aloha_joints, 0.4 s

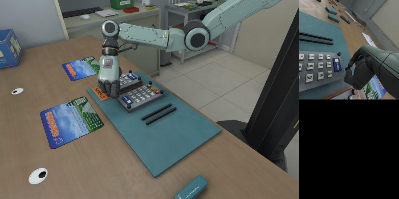R joints 4 48 53 37 -96 -79, 752 74 56, 1 0 -100, 16 99 0, 1, tips 22 41 129, 25 69 130, 8 54 77, -14 52 68. Torso joints 531. Base. Camera 656 705 522, -6 -78 -62, -100 9 -2
[0.075, 0.844, 0.930, 0.648, -1.673, -1.384, 0.01, 0.022, 0.041, 0.129, 0.025, 0.069, 0.130, 0.008, 0.054, 0.077, -0.014, 0.052, 0.068, 0.531, 0.000, 0.000, 0.000]

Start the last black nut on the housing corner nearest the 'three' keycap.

[0.092, 0.978, 0.654, 0.639, -1.722, -1.666, 0.00, 0.023, 0.045, 0.127, 0.025, 0.065, 0.129, 0.008, 0.054, 0.077, -0.014, 0.052, 0.068, 0.531, 0.000, 0.000, 0.000]
